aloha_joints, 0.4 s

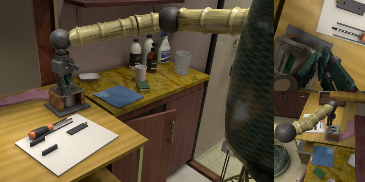R joints 82 16 84 67 87 81 56, 889 19 122, -2 0 -100, 7 100 0, 8. Torso joints 818. Base. Camera 62 724 635, 48 -76 -43, -83 -56 6
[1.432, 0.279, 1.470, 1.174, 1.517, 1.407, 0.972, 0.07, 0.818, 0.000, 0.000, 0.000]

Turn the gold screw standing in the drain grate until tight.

[1.426, 0.260, 1.482, 1.146, 1.514, 1.400, 1.797, 0.00, 0.818, 0.000, 0.000, 0.000]
